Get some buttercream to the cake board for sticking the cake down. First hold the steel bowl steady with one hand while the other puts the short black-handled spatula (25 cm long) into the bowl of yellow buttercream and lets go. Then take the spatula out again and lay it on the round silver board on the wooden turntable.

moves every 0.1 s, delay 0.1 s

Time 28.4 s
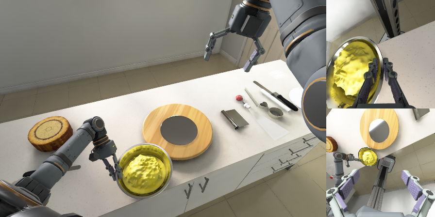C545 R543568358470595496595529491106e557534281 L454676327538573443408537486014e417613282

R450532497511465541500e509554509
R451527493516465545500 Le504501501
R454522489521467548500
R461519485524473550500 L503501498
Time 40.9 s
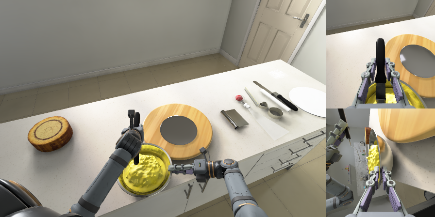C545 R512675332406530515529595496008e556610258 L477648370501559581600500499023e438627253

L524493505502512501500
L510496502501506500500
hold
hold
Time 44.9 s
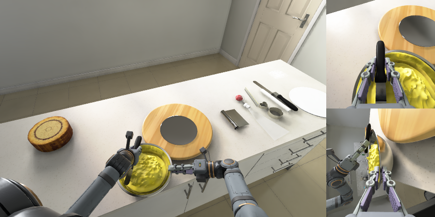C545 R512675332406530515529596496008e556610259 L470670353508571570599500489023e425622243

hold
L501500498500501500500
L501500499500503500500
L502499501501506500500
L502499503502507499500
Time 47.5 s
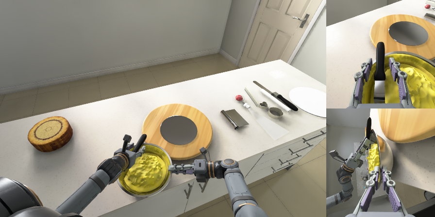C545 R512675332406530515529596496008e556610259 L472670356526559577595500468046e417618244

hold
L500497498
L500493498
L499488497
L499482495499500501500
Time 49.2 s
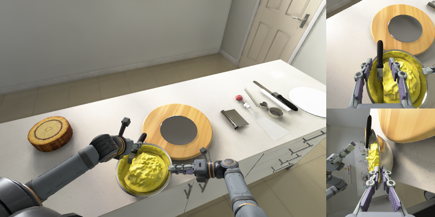C545 R512675332406530515529596496008e556610259 L470653351520578560595500468046e401606260

L503518510500501501500
L504522512501502501500
L504523510
L503521508
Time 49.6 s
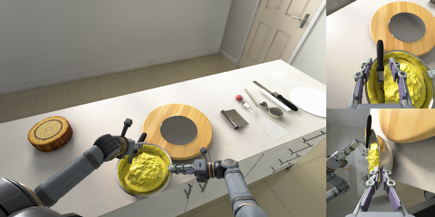C545 R512675332406530515529596496008e556610259 L471660355521578559594500466046e410614257

L502518505
L501517503
L501513501
L501509500
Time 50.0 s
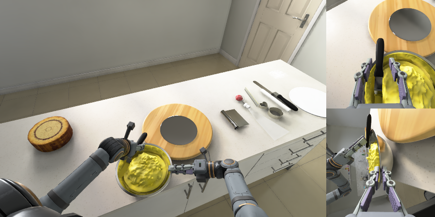C545 R512675332406530515529596496008e556610259 L472668358521578559594501466046e415618256

L501504499
hold
hold
hold
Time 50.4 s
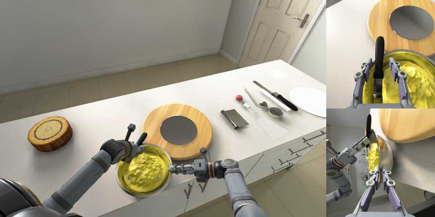C545 R512675332406530515529596496008e556610259 L472669358521578560594501466046e416619255

L500499499500500500460
L500499499500500500460
L500499499500500500460
L500499498500500500460
L500499498500500500464
hold
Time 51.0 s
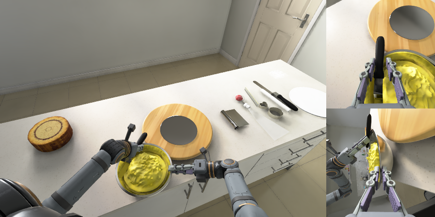C545 R512675332406530515529596496008e556610259 L472670358521578559594500466022e416619255

hold
L501499499
hold
hold
hold
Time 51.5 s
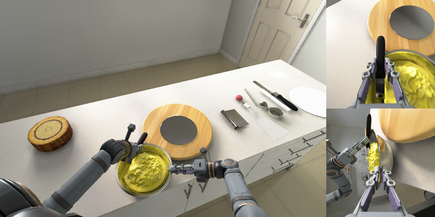C545 R512675332406530515529596496008e556610259 L472670358521578559594500466022e416619255

L500491498
L500483498
L501471499
L504463501
L514461510
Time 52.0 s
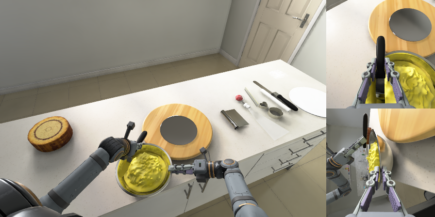C545 R512675332406530515529596496007e556610259 L472663358521578559594500466022e412616258

L526466520501499500500
L538478531501498499500
L546489537502497499500
L549498539
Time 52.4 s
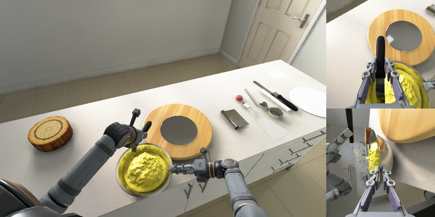C545 R513675332406530515530595496007e556610259 L482652366521577560595500467022e431624265

L550503539502498500500
L549508539502498500500
L548511538502497499500
L547515537502497499500
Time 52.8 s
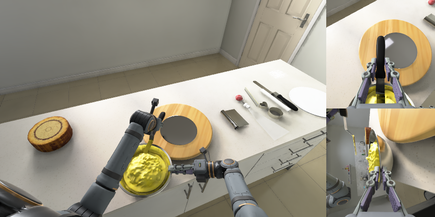C545 R512675332406530515529595496007e556610258 L497654380519577561595500470022e452627272

L547518537
L546522536503498500500
L543524534503498499500
L535522527
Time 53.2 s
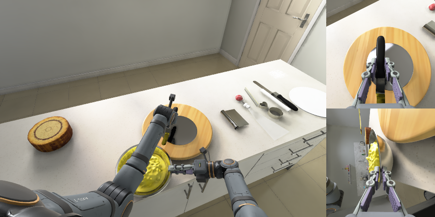C545 R512675332406530515529595496007e556610258 L517662396517575563596500473022e473618287

L525517519
L513510510
hold
hold
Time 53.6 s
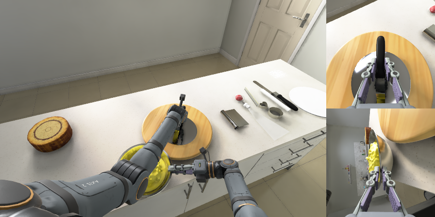C545 R512675332406530515529596496007e555610258 L526668403518575564597500474022e478612294

L498499498501499500500
hold
hold
hold
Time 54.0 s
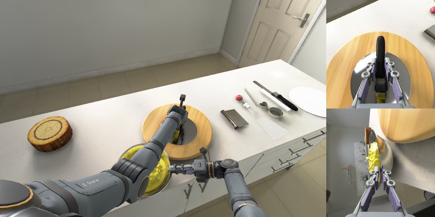C545 R512675332406530515529596496007e556610258 L526668403517574565597500475022e479612294

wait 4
L499499499
hold
hold
L499498498
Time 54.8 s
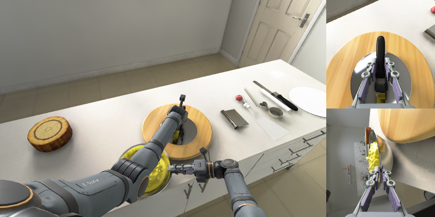C545 R512675332406530515529596496007e556610258 L526668403517574565597500475022e478612294

hold
L499501498
L500505499
L500511500
L500516500
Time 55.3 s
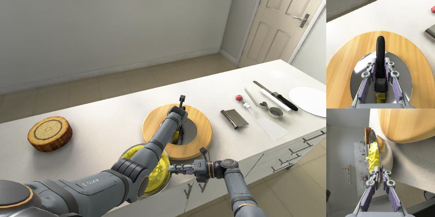C545 R512675332406530515529596496007e556610258 L525671403517574565597500475022e479611295

L500516499
L500515498
L500510498
L500507498499500500500
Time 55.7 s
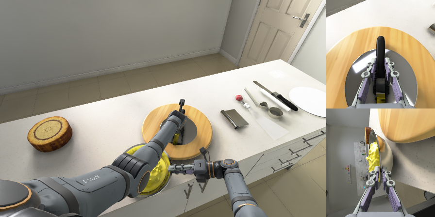C545 R512675332406530515529596496007e555610258 L526677403517574565597500475022e479609297

L500503498
hold
hold
hold
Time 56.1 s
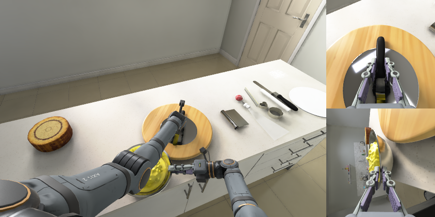C545 R512675332406530515529596496007e556610258 L526678404517574565597500475022e480608299

R499498498500500501528 L499501498500500500518
hold
hold
L500497499
R500498497
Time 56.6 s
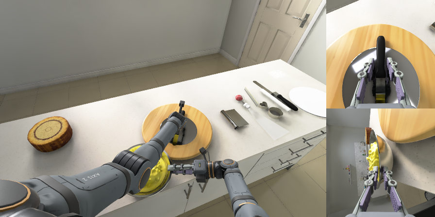C545 R512675332405529515529596496024e556609259 L526678403517575565597500475040e480608298

hold
hold
hold
hold
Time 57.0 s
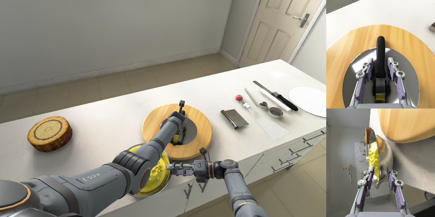C545 R512676332405529515529596496036e556609259 L526678403517575564597500475040e480609298

hold
R503496497 L499495498
R509494496 L499490497
R518491494 L499481495
R526487493 L498471491
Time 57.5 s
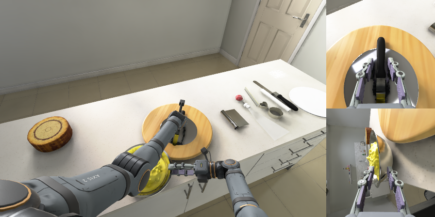C545 R515674331406529515529596496036e556612256 L526675403517575564597500475040e479610296

R533483490 L497461488
R538481489 L496455486
R540479488 L495457488496495496500
R542477487 L492466493490487491500
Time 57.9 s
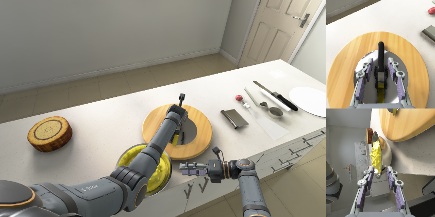C545 R526669329406529515529596496036e558616251 L524662399517574564597500475040e477615291

R542476487 L489479499486480486500
R543476487 L488490504484476485500
R538479489 L487499505483475485500
R531482490 L487501504483475485500
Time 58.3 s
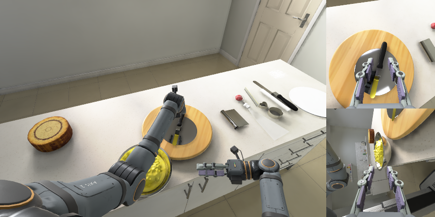C545 R544660324406530515529595496036e566619244 L520656400515583553597478506040e476612296

R520487493 L485501501483474485500
L484501499483474486500
R502497498 L483501497483474487500
L482502495483474488500
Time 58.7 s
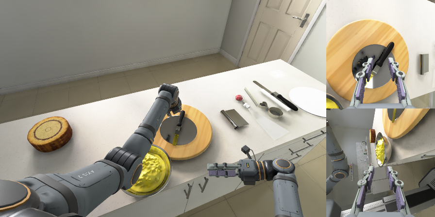C545 R549657323405529515529596496036e569619243 L514657400516591539584467543040e473608303

L481502493483473489500
L481501492483472490500
R500499498 L481501489483472490500
L480501488483472491500
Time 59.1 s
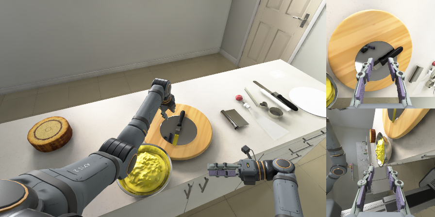C545 R549657322405529515529596496036e569618243 L508658397518595524558470576040e469605307

L480502487483473492500
L479501486482473494500
L478501485482472495500
L478502483482472495500
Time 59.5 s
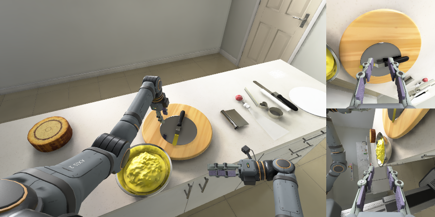C545 R549657322405529515529596496035e569618243 L500659393520598509525486596040e464603310

L477502482482472496500
L476501480481472497500
L475501479481472498500
L475501477481472499500
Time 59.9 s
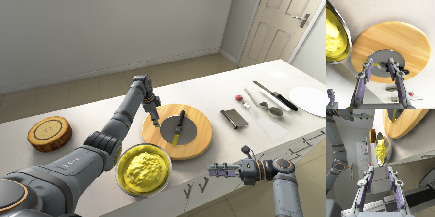C545 R549657322405529515529596496036e569618243 L491660386524597494488509599040e458603310

L474501476481472500500
L474501475481472501500
L472502473480473502500
L472502471480473502500
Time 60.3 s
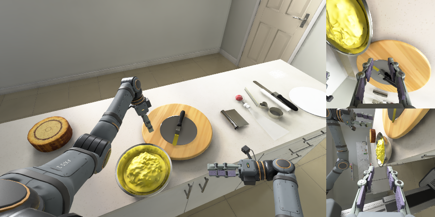C545 R549657322405529515529596496036e569618243 L482661378528594480454531583040e450605309

L471501469479473503500
L470501467479473504500
L469501466479474505500
L468502463479475506500
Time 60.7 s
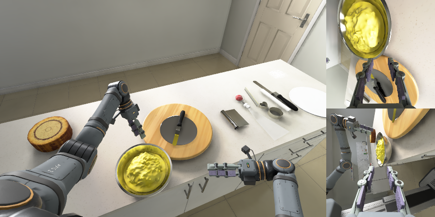C545 R549657322405529515529596496036e570618243 L471662367533588467428546552040e439607305

L466502460478475507500
L465501457478476508500
L463501454477476508500
L462501452477476509500
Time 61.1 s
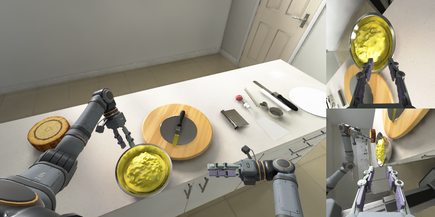C545 R549657322405529515529596496036e570618243 L458663352537581455413547513040e426608297

L465501455479479508500
L472501463483483507500
L482500474488489504500
hold
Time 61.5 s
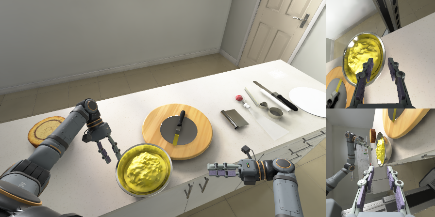C545 R550657323405529515529596496035e570618243 L447663339541574446409538482040e414606290

L498499495
hold
hold
hold
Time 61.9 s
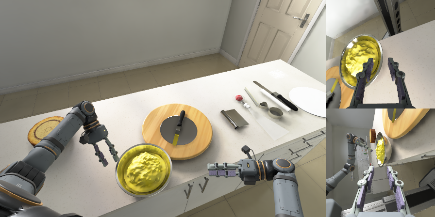C545 R550657323405529515529596496036e570618243 L446663338542572445409538481040e413606289

hold
hold
R500499498 L501499498
R500499498
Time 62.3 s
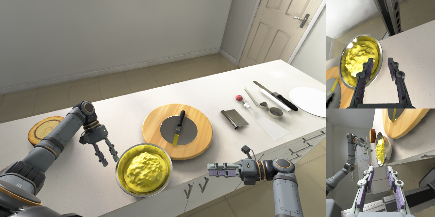C545 R550657323405529515529596496036e570618243 L446663338542572445409538481040e413606289

L501499498
hold
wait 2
L503503495500499501496
L506508492
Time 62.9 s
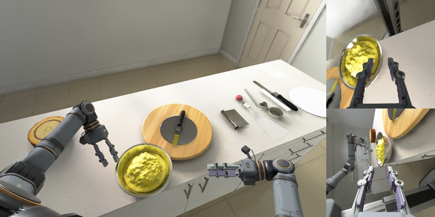C545 R549657322405529515529596496036e570618243 L446663338542572445409538481040e413606289

L509513489
L510515487
L510516487
L509516487
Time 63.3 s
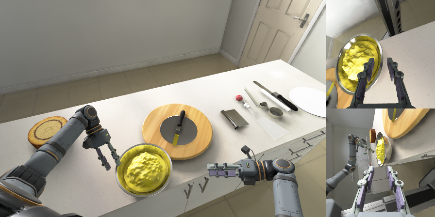C545 R549657322405529515529596496036e570618243 L449669334542573445409537480036e414609286

L509514488
L508513489
L506510491
L505507493
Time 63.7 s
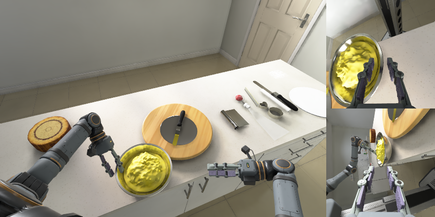C545 R549657323405529515529596496036e570618243 L452674330542573445409537480036e416612283

hold
hold
hold
L500499499501500500464
hold
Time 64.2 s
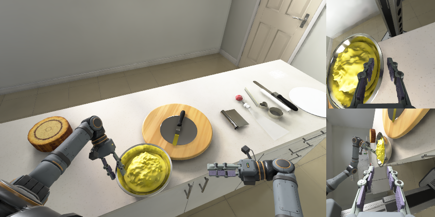C545 R549657323405529515529596496036e570618243 L453676329542573446409537480036e416612283

hold
hold
hold
L500499498
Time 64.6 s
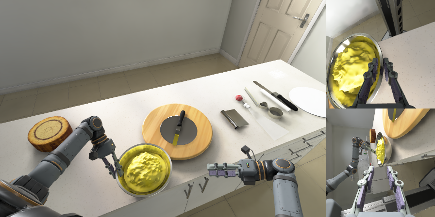C545 R549657323405529515529596496036e570618243 L453676329542573446409538480014e416612282

hold
hold
L493499497499499502500
L485499497499498502500
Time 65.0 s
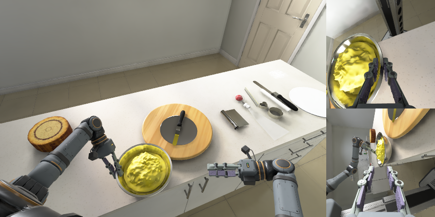C545 R549657323405529515529596496036e570618243 L453676329543573446410539481013e415612282

L472499495499497502500
L464499495499496502500
L458499494499495503500
L458499494499495503500
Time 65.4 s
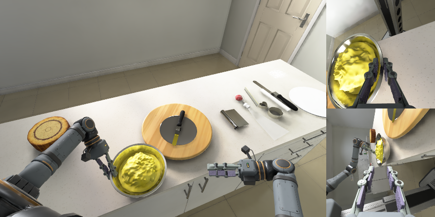C545 R549657323405529515528596496036e569618243 L443676328545572448411539477013e408607281

L458499494499495503500
L459499494499495502500
L459498494499495503500
L459498494499495503500
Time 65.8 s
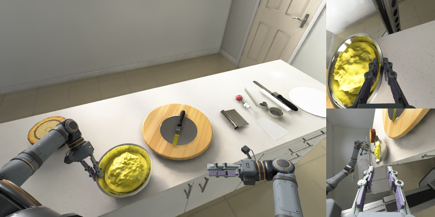C545 R549657323405529515529596496036e570618243 L429676327548572450412539471013e401600280

L459498493499495503500
L459498493499495502500
L460499493499495502500
L460498494499495502500
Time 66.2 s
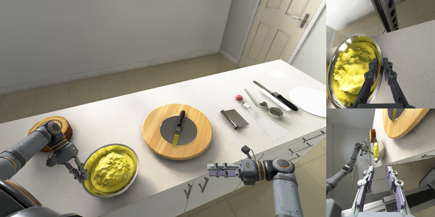C545 R549657323405529515529596496036e570618243 L414676325551572453414538466013e398596281

L461498493499494503500
L463498491500491503500
L474499488500487503500
L486499486500483502500
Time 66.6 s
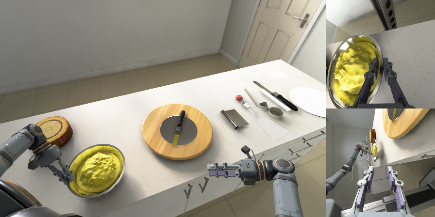C545 R549657322405529515529596496036e570618243 L400676322555572458417538459013e395592280

L499499488499481502500
L508498493499480502500
L516498505498480502500
L522498518498481501500
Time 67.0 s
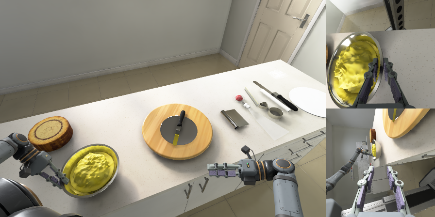C545 R550657323405529515529596496036e570618244 L400676320562573471428538441014e389584276

L524500529499482501500
L525501535500484501500
L524501537500485501500
L524501536500485501500
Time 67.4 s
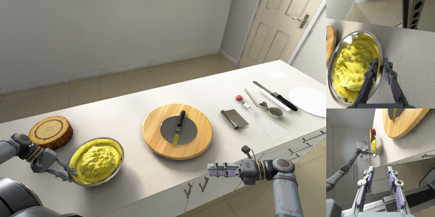C545 R550657323405529515529596496036e570618244 L408675330566573484441537428014e390586276

L524500535499485501500
L523500535499485501500
L524500535499486500500
L523501536500486500500
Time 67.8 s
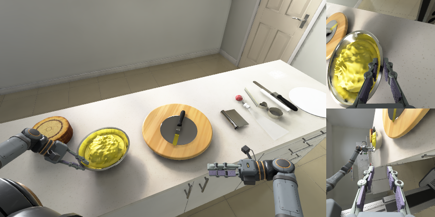C545 R550657323405529515529596496036e570618244 L416675342568574495454537419014e393591279

L524501535499487500500
L523501534499487501500
L522501532499488500500
L520501530499489500500
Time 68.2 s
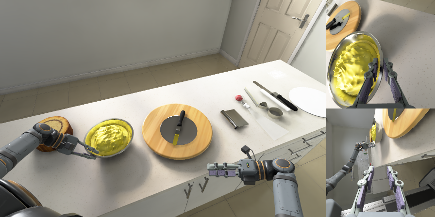C545 R550657323405529515529596496036e570618244 L423676355568574506467537413014e398596281

L519500529499489500500
L518500527499490500500
L515500522499492500500
L512500516499494500500
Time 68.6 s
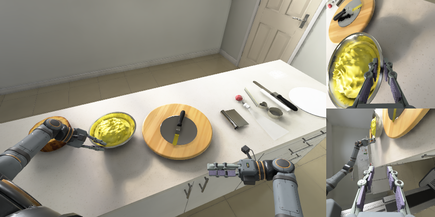C545 R549657323405529515529596496036e570618244 L429676365566573514478538410013e402600284

L508500509
L505500504499498500500
L503500501
hold
